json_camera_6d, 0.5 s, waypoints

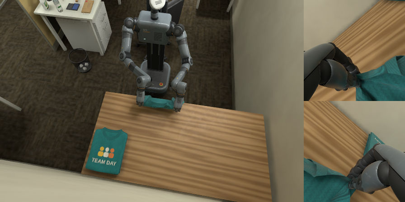R -86 24 1565, -3 53 85, -17 84 -52, 0, tips 14 41 124, 24 52 125, 6 56 127, -13 48 121. L 202 71 1547, -3 53 85, 18 -83 53, 0, tips 16 -41 125, 24 -55 126, 6 -52 127, -13 -48 121. Base. Camera 1557, 0 -41 -91
{"right": {"position": [-0.086, 0.024, 1.565], "rotation": [0.985, 0.161, -0.067, -0.172, 0.835, -0.522], "gripper": 0.000, "thumb": [0.014, 0.041, 0.124], "index": [0.024, 0.052, 0.125], "middle": [0.006, 0.056, 0.127], "ring": [-0.013, 0.048, 0.121]}, "left": {"position": [0.202, 0.071, 1.547], "rotation": [-0.983, -0.171, 0.073, 0.183, -0.829, 0.529], "gripper": 0.000, "thumb": [0.016, -0.041, 0.125], "index": [0.024, -0.055, 0.126], "middle": [0.006, -0.052, 0.127], "ring": [-0.013, -0.048, 0.121]}, "base": [0.000, 0.000, 0.000]}

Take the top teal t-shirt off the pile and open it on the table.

{"right": {"position": [-0.086, 0.025, 1.565], "rotation": [0.985, 0.161, -0.067, -0.172, 0.836, -0.522], "gripper": 0.000, "thumb": [0.022, 0.077, 0.106], "index": [0.022, 0.032, 0.115], "middle": [0.006, 0.040, 0.119], "ring": [-0.012, 0.048, 0.121]}, "left": {"position": [0.201, 0.072, 1.547], "rotation": [-0.983, -0.171, 0.072, 0.183, -0.829, 0.528], "gripper": 0.000, "thumb": [0.022, -0.080, 0.105], "index": [0.022, -0.033, 0.115], "middle": [0.006, -0.037, 0.118], "ring": [-0.013, -0.048, 0.121]}, "base": [0.015, 0.000, 0.001]}
